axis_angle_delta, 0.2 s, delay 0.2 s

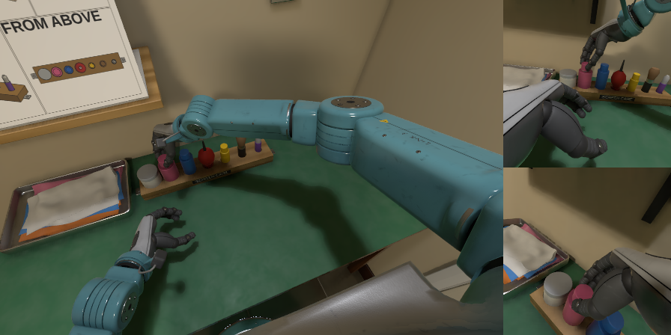R 599 60 871, -10 38 -92, 95 31 3, 24, tips 15 27 124, 21 65 126, 4 66 126. L 408 49 834, 24 -70 -67, -95 -32 0, 52, tips 15 -14 124, 21 -81 126, 4 -80 125. Base. Head -20 53. Camera 135 -26 1365, 57 -21 -80, -34 -94 0

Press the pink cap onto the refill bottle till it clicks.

right position: 0.0 0.0 -0.2; gripper: 0.9; thumb: 0.2 1.6 -0.4; index: -0.1 -1.0 -0.3; middle: 0.0 -0.6 -0.2
left thumb: 0.0 0.0 0.0; index: 0.0 0.0 0.0; middle: 0.0 0.0 0.0
base: 0.0 0.0 0.0
